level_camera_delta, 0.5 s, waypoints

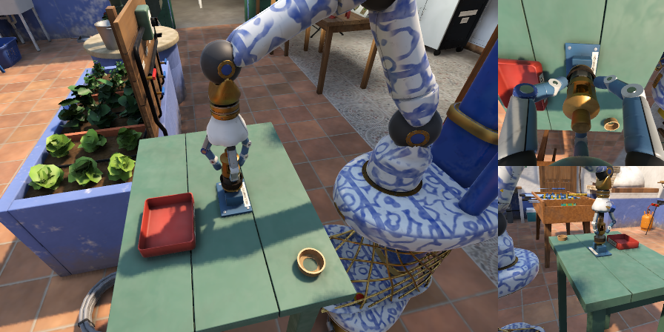R -55 428 470, 0 100 -1, 96 0 -27, 46, tips 0 -31 146, 27 15 146, -27 16 146. Base. Camera 1359, -2 67 74, 100 2 0

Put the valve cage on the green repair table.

R500500500500631499506t500498500i503502500m497501500 B500500500
